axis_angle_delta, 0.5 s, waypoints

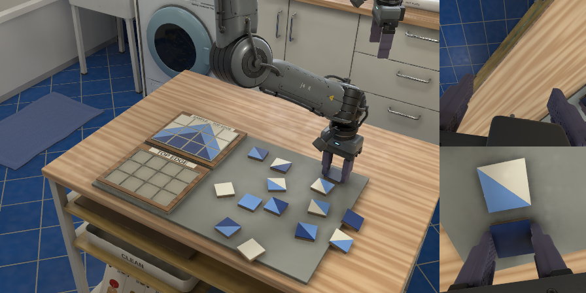R 320 -182 28, 0 0 -100, -80 60 0, 44. L 451 106 253, 0 0 -100, 0 -100 0, 94. Base. Camera 58 -1202 849, -3 81 -59, 100 4 0

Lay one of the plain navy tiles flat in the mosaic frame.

right position: -2.0 -0.4 2.9; rotation: 0.10 -0.17 0.98 0.5; gripper: 3.9
base: 0.0 0.0 0.0
